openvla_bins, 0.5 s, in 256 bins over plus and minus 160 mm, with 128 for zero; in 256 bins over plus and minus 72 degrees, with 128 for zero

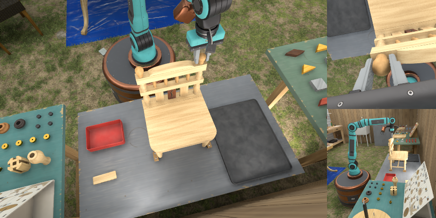R 138 -184 699, 6 46 89, -96 27 -7, 29. Base. Camera 970, -6 -46 -88

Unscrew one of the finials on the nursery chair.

128 128 128 128 128 128 93 128 128 128
